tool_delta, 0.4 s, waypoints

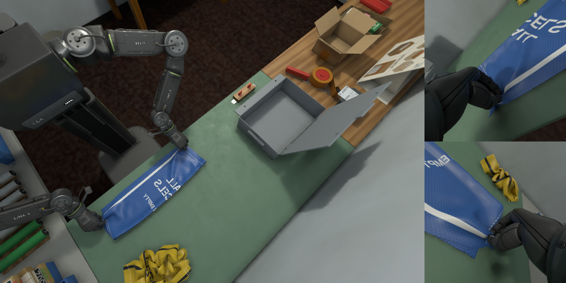R -486 939 -15, 4 100 -4, 63 -5 -78, 0, tips 13 33 103, 17 47 105, 3 45 105, -11 42 103, -23 43 92. L -163 937 318, 1 100 -1, -73 2 68, 0, tips 12 -35 103, 18 -46 105, 3 -47 105, -10 -42 102, -23 -43 91. Base. Camera 951, 0 94 35, 100 1 0

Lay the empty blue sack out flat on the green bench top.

R499499499501500500499t500506498i500494498m500498499r500500500l500499500 L500500501t502494498i500504498m500502499r500500500l500500500 B500500500
